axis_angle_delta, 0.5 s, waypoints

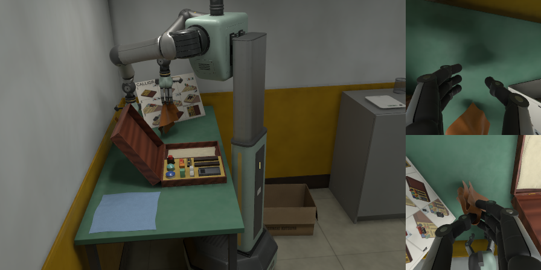R 409 -41 220, 0 0 -100, -56 83 0, 0, tips 0 -2 143, 23 13 146, 0 13 150, -23 13 147. L 569 85 85, -1 0 -100, 63 -78 -1, 44, tips 0 31 145, 23 -30 147, 0 -30 147, -23 -30 147. Base. Camera -717 1428 858, 47 -77 -42, -86 -51 -4

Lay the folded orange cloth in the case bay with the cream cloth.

right position: -9.3 -4.7 -7.5; rotation: -0.75 -0.67 0.01 0.5; thumb: 0.0 1.7 -1.0; index: 0.0 0.0 0.0; middle: 0.0 -2.1 -0.8; ring: 0.0 0.1 0.0
left position: -3.3 -2.2 3.1; rotation: -0.10 -0.03 -0.99 3.2; gripper: 4.4; thumb: 0.0 0.0 0.1; index: 0.0 0.0 0.0; middle: 0.0 0.0 0.0; ring: 0.0 0.0 0.0
base: 0.0 0.0 0.0
